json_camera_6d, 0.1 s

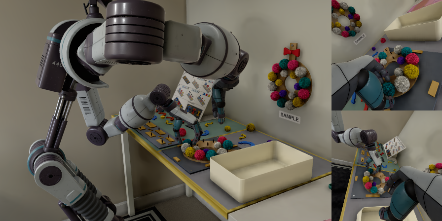R 198 19 1146, 4 96 29, 6 -29 95, 49, tips 21 23 153, 33 93 154, 9 93 154. L 101 141 1471, 5 95 29, -100 3 7, 46, tips 21 -25 153, 34 -91 155, 8 -92 155. Base. Camera 620, -5 -96 -29
{"right": {"position": [0.198, 0.019, 1.146], "rotation": [-0.997, 0.022, 0.069, 0.060, -0.295, 0.954], "gripper": 0.049, "thumb": [0.021, 0.023, 0.153], "index": [0.033, 0.093, 0.154], "middle": [0.009, 0.093, 0.154]}, "left": {"position": [0.101, 0.141, 1.471], "rotation": [-0.056, 0.297, -0.953, -0.997, 0.031, 0.069], "gripper": 0.046, "thumb": [0.021, -0.025, 0.153], "index": [0.034, -0.091, 0.155], "middle": [0.008, -0.092, 0.155]}, "base": [0.000, 0.000, 0.000]}

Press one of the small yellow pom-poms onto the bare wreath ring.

{"right": {"position": [0.198, 0.019, 1.146], "rotation": [-0.997, 0.022, 0.069, 0.060, -0.295, 0.954], "gripper": 0.049, "thumb": [0.022, 0.024, 0.153], "index": [0.033, 0.092, 0.154], "middle": [0.009, 0.092, 0.154]}, "left": {"position": [0.100, 0.131, 1.468], "rotation": [-0.056, 0.300, -0.952, -0.997, 0.026, 0.067], "gripper": 0.044, "thumb": [0.022, -0.026, 0.153], "index": [0.034, -0.090, 0.155], "middle": [0.009, -0.090, 0.155]}, "base": [0.000, 0.000, 0.000]}
